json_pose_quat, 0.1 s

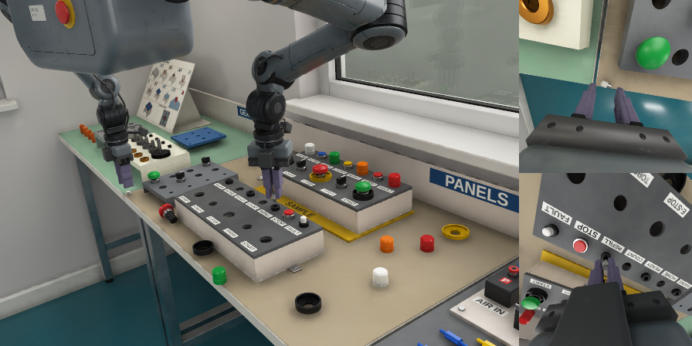R 323 -49 108, 0 0 -100, -43 90 0, 11. L 257 496 43, 0 0 -100, -25 -97 0, 35. Base. Camera -474 -803 601, 66 66 -37, 67 -73 -10
{"right": {"position": [0.323, -0.049, 0.108], "rotation": [0.002, 0.220, -0.975, -0.001], "gripper": 0.011}, "left": {"position": [0.257, 0.496, 0.043], "rotation": [0.002, 0.992, -0.128, -0.002], "gripper": 0.035}, "base": [0.000, 0.000, 0.000]}

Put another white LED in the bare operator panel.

{"right": {"gripper": 0.000}, "left": {"position": [0.257, 0.495, 0.044], "rotation": [0.001, 0.992, -0.129, -0.001]}}
